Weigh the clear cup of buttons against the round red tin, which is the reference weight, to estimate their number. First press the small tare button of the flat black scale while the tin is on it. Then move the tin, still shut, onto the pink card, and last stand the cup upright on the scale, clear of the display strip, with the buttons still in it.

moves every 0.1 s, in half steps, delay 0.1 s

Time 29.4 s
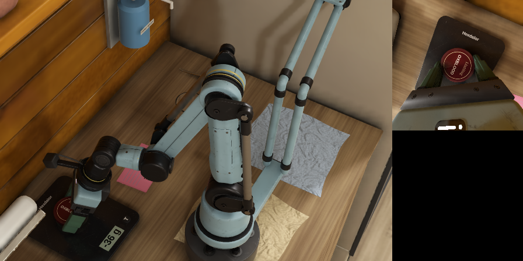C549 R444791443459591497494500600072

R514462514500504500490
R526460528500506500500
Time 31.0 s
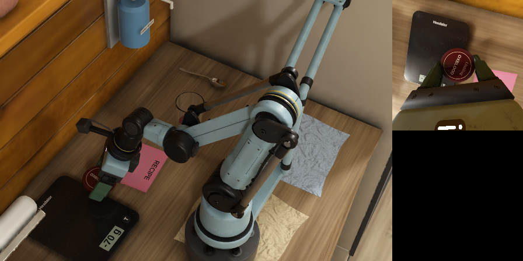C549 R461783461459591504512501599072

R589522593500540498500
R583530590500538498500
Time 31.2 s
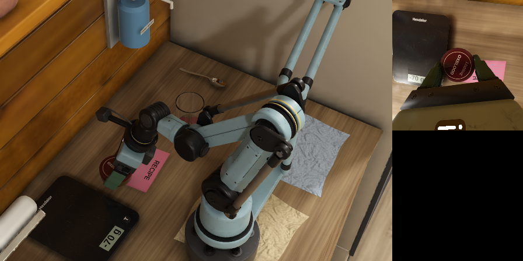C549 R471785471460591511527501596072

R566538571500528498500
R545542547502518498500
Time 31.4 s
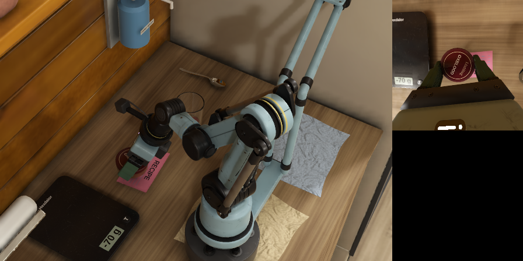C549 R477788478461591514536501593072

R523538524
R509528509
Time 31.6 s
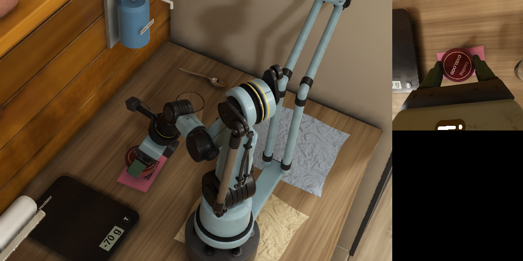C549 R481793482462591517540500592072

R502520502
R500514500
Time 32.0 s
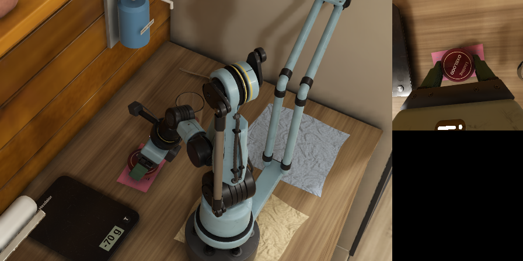C549 R481796482463591517540500592072

hold
R500502500500500500522
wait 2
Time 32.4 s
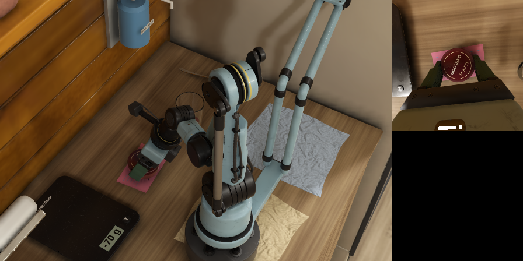C549 R481796482463591517540500591072

hold
hold
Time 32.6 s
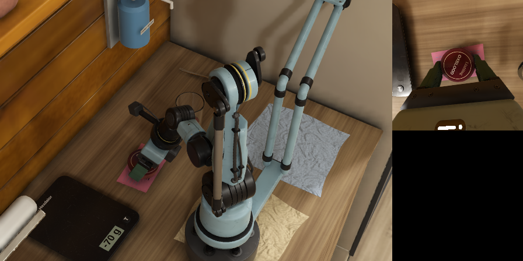C549 R481796482463591516540500591081

hold
R500496500
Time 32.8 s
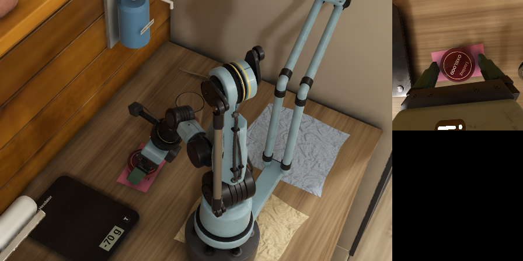C549 R481796482463591517540500592094

R500482500
R502464502
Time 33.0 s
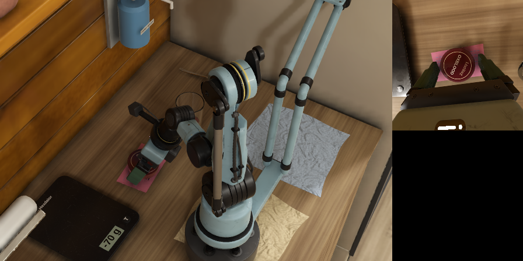C549 R481795482463591517540500592094

R508444513502506502500
R516432527503510505500
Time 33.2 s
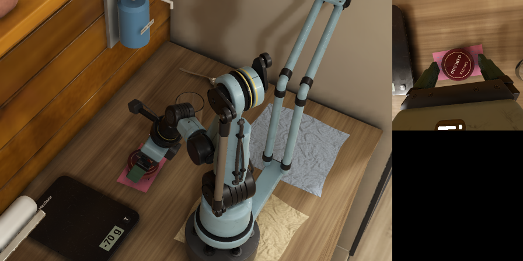C549 R481793482463591517540500592094

R524426540507518509500
R532420554508526511500
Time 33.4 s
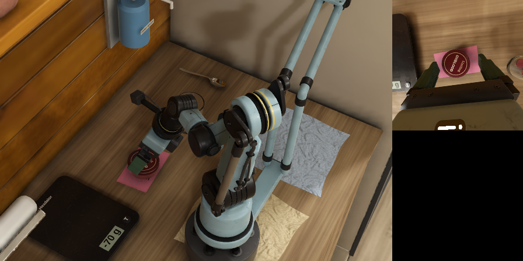C549 R483785485462591519544500590094

R539422565512534514500
R545426576514536514500
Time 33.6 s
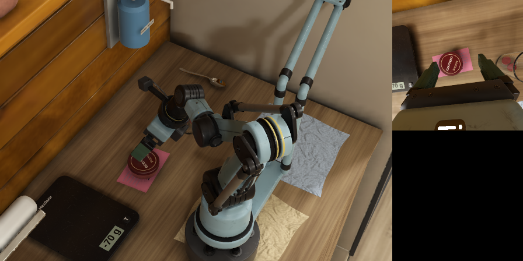C549 R486779489461589523550499587094

R550440585514536516500
R555458589514536516500
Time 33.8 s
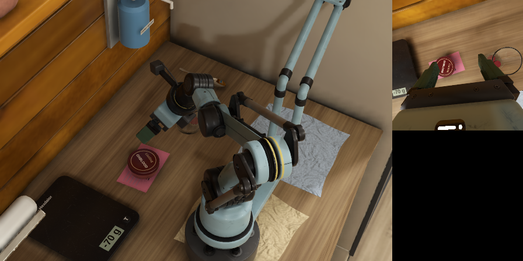C549 R490772495460586532560498580094

R557482592512534514500
R559506590512532512500
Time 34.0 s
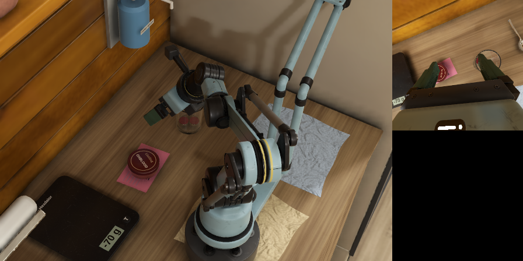C549 R495767504459582540569499573094

R551524577509524509500
R538530554505514507500
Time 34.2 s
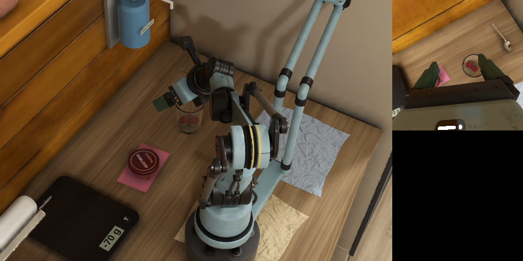C549 R502768514461578549577499563094

R521526532502506502500
hold
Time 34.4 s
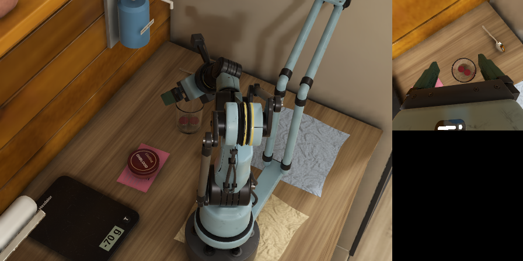C549 R505770518461577551580500561094

hold
R500500500
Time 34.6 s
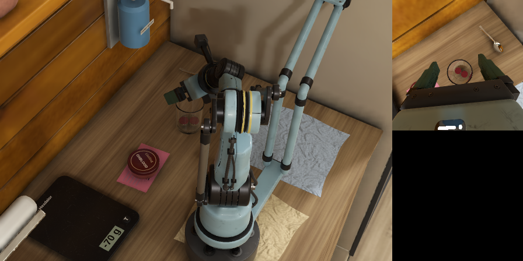C549 R506772520461577551580500560094

hold
R500504500
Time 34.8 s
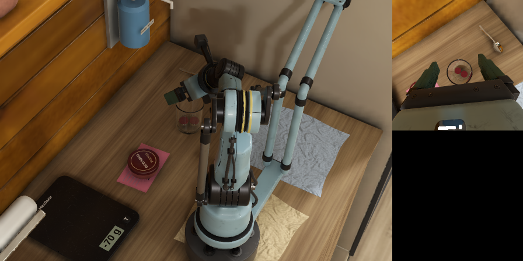C549 R506772520461577551580500560094

R500518498
R500538498
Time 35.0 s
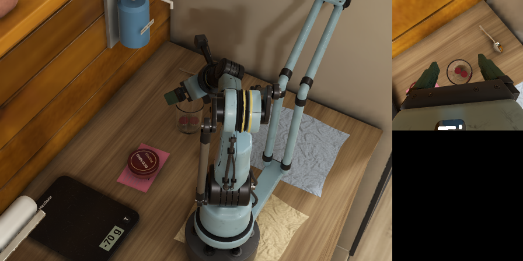C549 R506772520462577551580500560094

R502564498
R503578496
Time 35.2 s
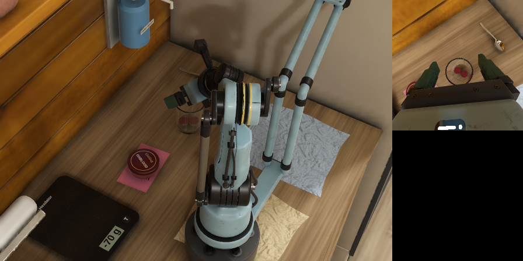C549 R506776520461577551580500560094

R503572496
R501550496
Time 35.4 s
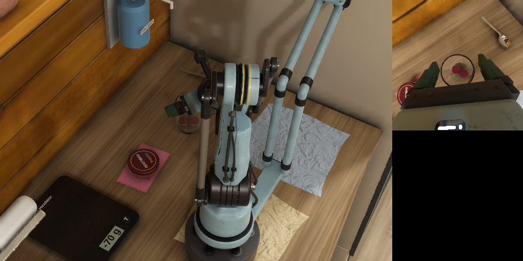C549 R506784520461576552580500560094

R500528498
hold
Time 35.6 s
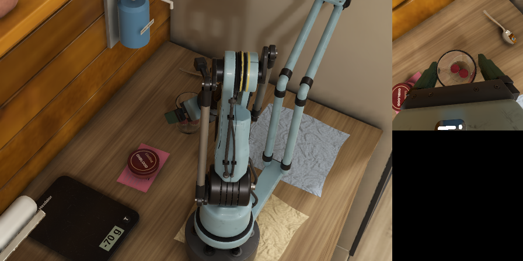C549 R506789519461577552580500560094

hold
R500500498500500500472
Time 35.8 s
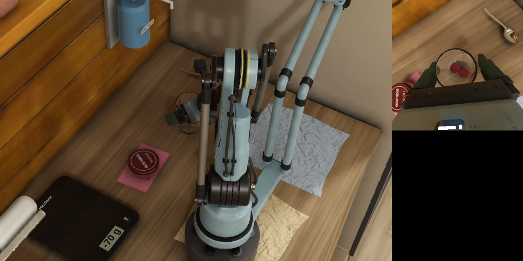C549 R506789519462577551580500560094

hold
hold
hold
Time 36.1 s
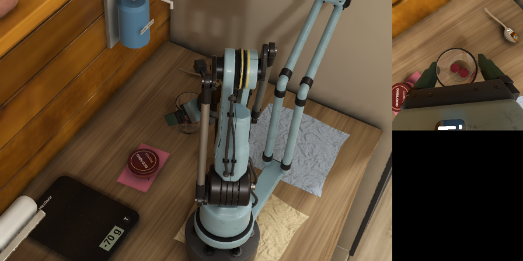C549 R506789519461577551580500560094

hold
hold
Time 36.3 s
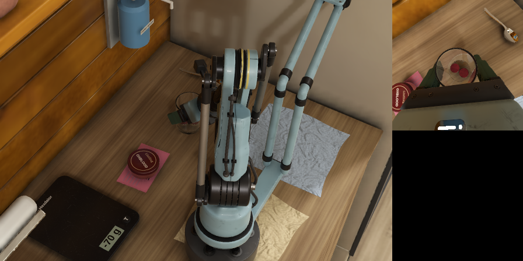C549 R506789519461577551580500560072

R500498500
R500488500
R498474498500500500490
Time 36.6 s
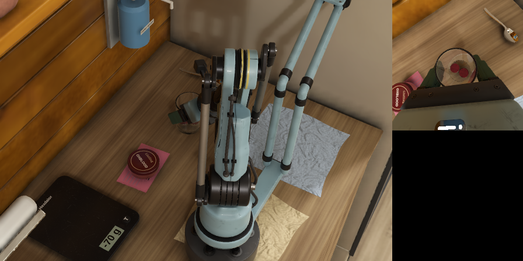C549 R506789519461577551580500560072

R486462486500498500500
R476458472500496500500
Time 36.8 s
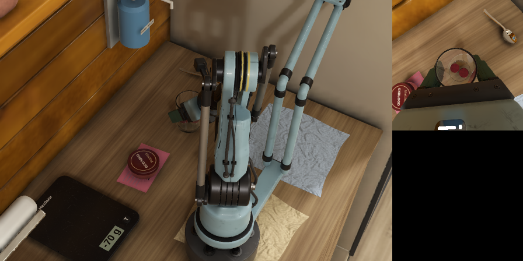C549 R506787519462577551580500560072

R473466467
R476478472502496500500
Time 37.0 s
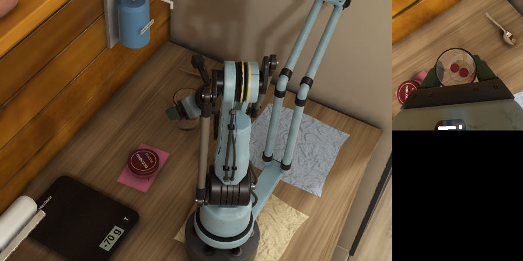C549 R503782516461577551579500561072

R484490483
hold
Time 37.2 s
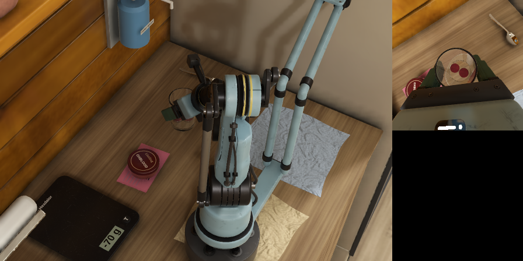C549 R501781513460577551579500562072

hold
hold
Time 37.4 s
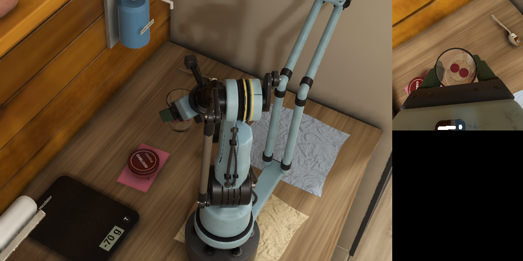C549 R501781513460576551578500562072

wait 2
R488494486500498500500
R473488467500496500500
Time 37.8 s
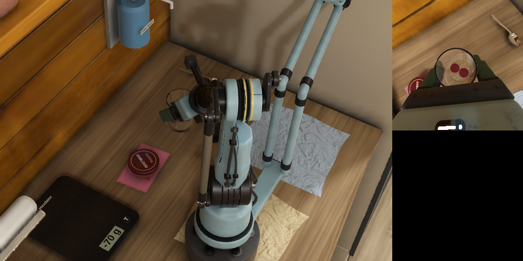C549 R500780512460576551578500562072

R450482442500490500500
R435480425500482500500
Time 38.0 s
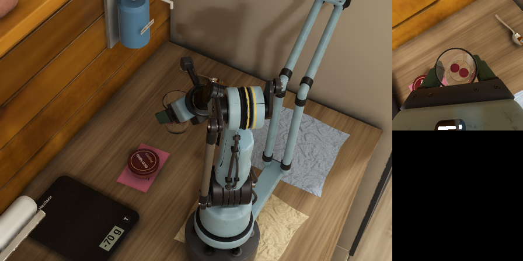C549 R497779509460577550577499563072

R423478411500470502500
R418476404500462502500
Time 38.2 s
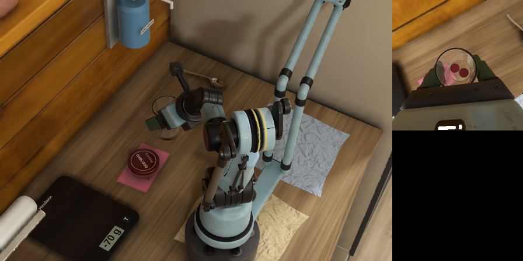C549 R489777500455577546571499570072

R416478402500458502500
R414480402500456500500
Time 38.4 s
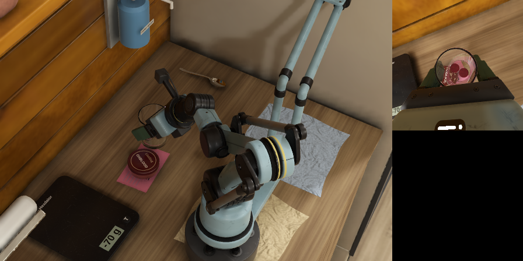C549 R483775493451577541564499577072

R414482402498456500500
R414484402498456500500
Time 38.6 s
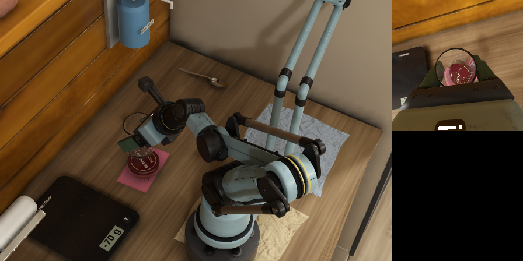C549 R473773481445577532549499587072

R416486400500456502500
R416490400500456502500
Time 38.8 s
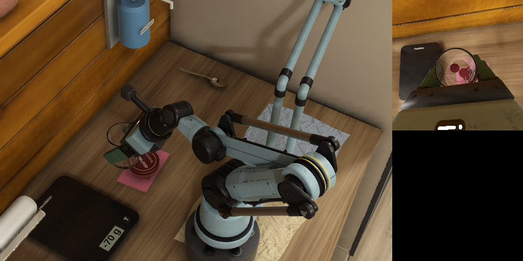C549 R467772474442577526540500592072

R417496398500454502500
R416504400498456500500
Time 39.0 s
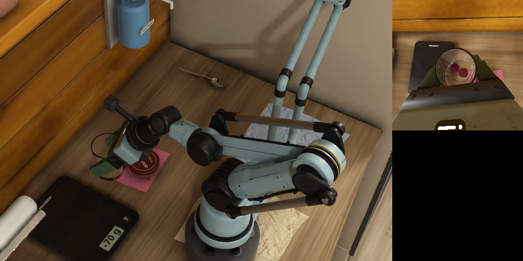C549 R459772465438577517526499596072

R420518405498462500500
R425532411500468500500
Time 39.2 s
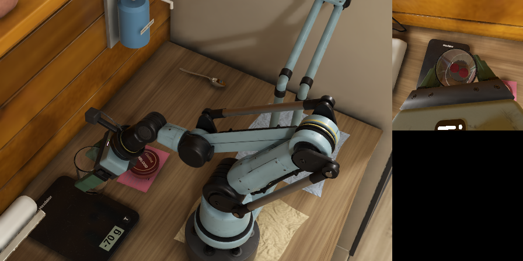C549 R451772455437577508512500599072

R443546435500478502500
R466552460
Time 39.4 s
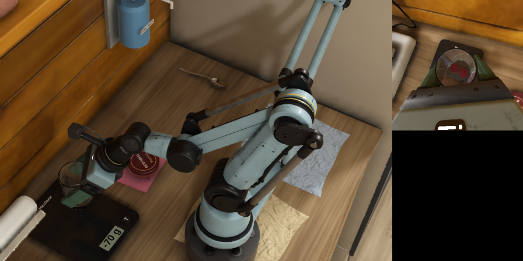C549 R444776447436577502503499600072

R486544484498496500500
R497530495
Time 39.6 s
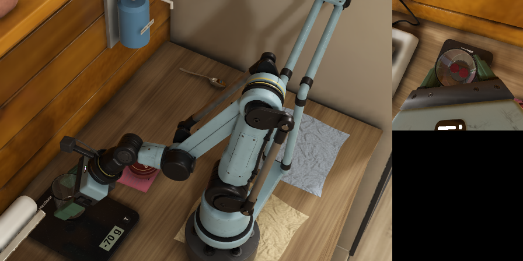C549 R441781444435576500500500600072

R500518500
R500512500
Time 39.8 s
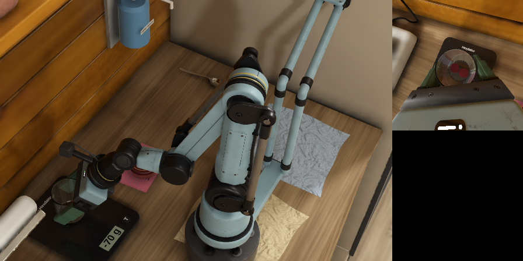C549 R441784444436577500500500600072

R500508500
hold
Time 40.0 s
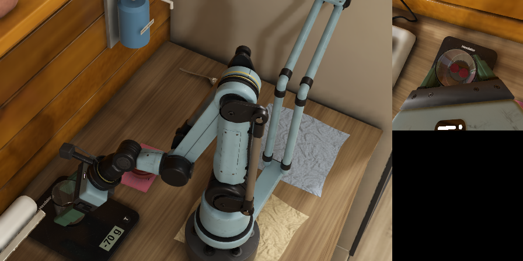C549 R441785444436577500500500600072

hold
hold
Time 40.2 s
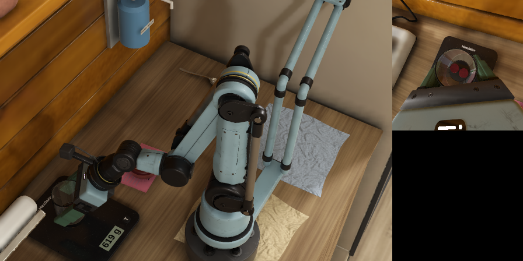C549 R441785444436576500500500600072

R502502500500500500522
hold
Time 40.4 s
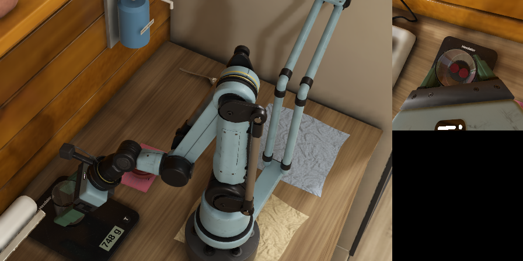C549 R441785444436576500500500600072

hold
hold
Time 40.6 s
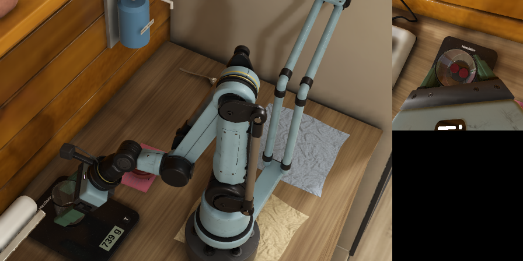C549 R441785444435576500500500600072

hold
hold
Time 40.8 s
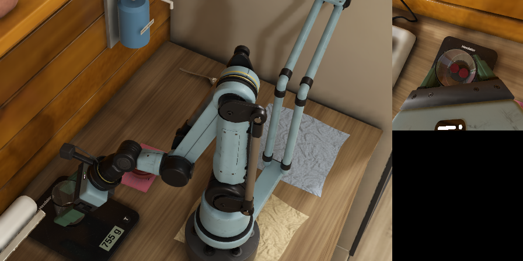C549 R441785444435576500500500600072

hold
hold
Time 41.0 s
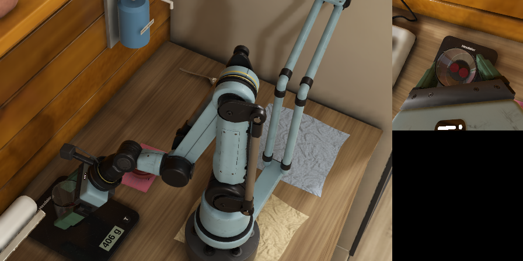C549 R441785444436576500500500600093

hold
hold
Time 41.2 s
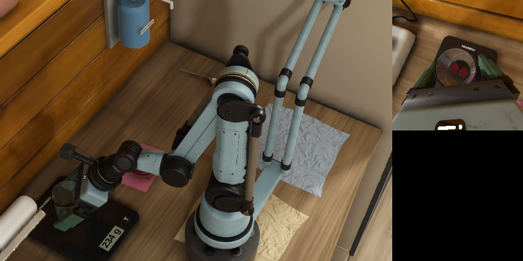C549 R441785444436576500500500600094

R502492500
R508478501
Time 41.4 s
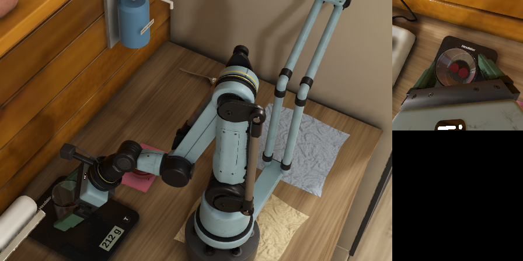C549 R441785444436576500500500600094

R514460500
R518446501
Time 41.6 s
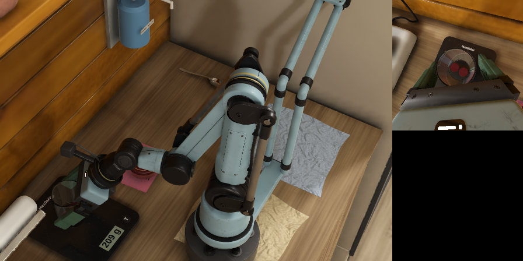C549 R442781444436577500500500600094

R520440499
R522436499
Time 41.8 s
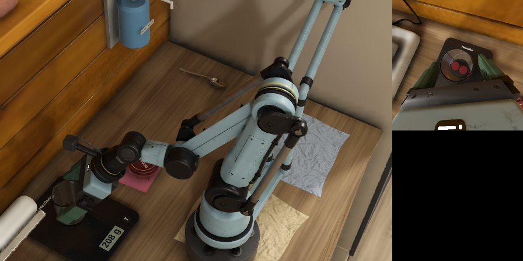C549 R444777444436577500500500600094

R526430500
R528426500
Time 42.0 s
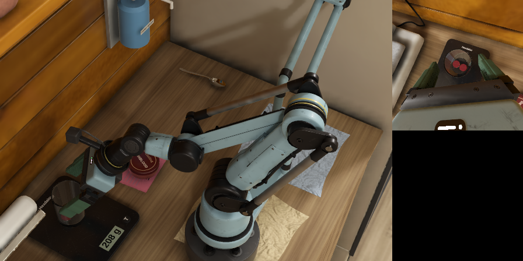C549 R447769444436577500500500600094

R524434500
R518446501
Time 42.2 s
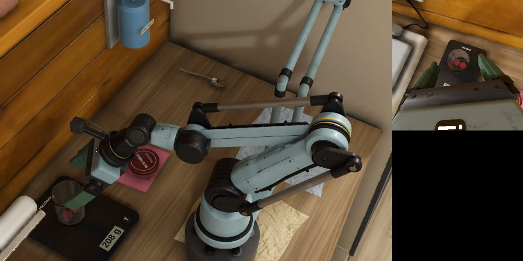C549 R449764444436577500500500600094

R510468502
R504486501
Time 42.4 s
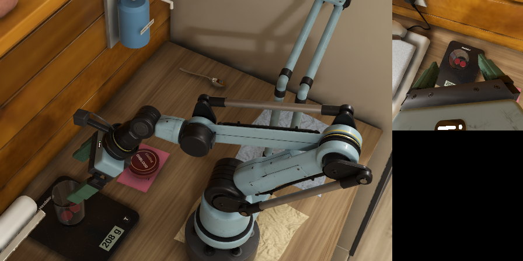C549 R451759444436577500500500600094

hold
hold
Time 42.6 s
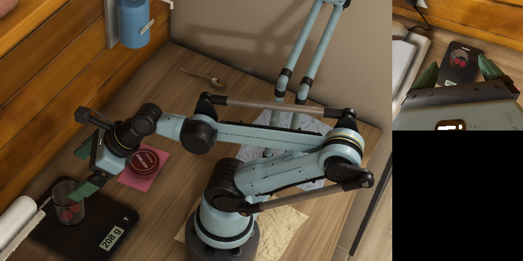C549 R451758444436577500500500600094

hold
hold
